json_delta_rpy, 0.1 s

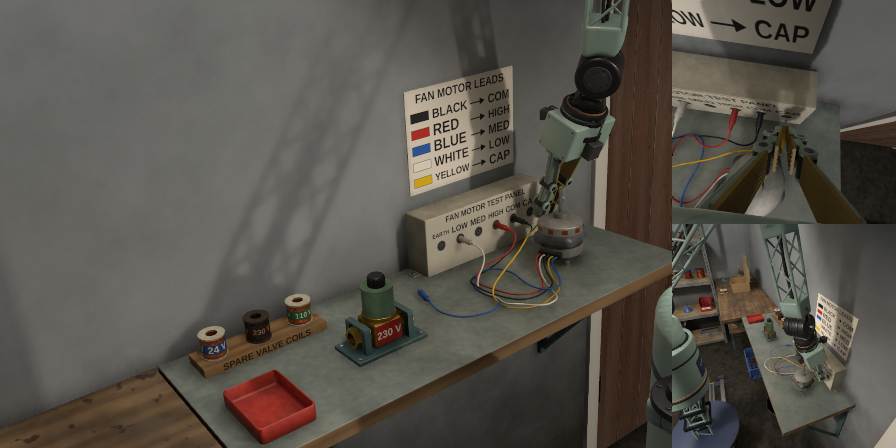R 683 -345 83, 38 1 -92, 1 -100 0, 10. Base. Camera -372 822 697, 80 -48 -37, -54 -83 -10

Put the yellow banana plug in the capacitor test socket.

{"arm": {"grip": 0.00}}
